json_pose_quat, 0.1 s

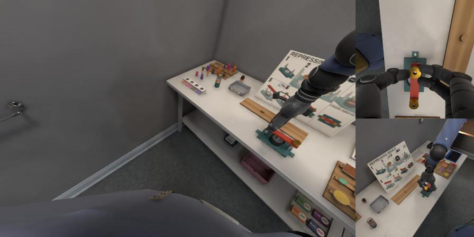R 563 -330 86, 0 0 -100, 79 -61 1, 17, tips 0 -21 159, 15 18 161, -15 17 160. Base. Camera 128 15 545, 61 17 -77, 27 -96 -1
{"arm": {"position": [0.563, -0.330, 0.086], "rotation": [0.003, 0.898, 0.439, 0.001], "gripper": 0.017, "thumb": [0.000, -0.021, 0.159], "index": [0.015, 0.018, 0.161], "middle": [-0.015, 0.017, 0.160]}, "base": [0.000, 0.000, 0.000]}

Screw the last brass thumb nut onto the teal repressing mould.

{"arm": {"position": [0.562, -0.332, 0.090], "rotation": [0.002, 0.898, 0.439, 0.001], "gripper": 0.002, "thumb": [0.000, -0.018, 0.157], "index": [0.015, 0.011, 0.156], "middle": [-0.015, 0.013, 0.157]}}
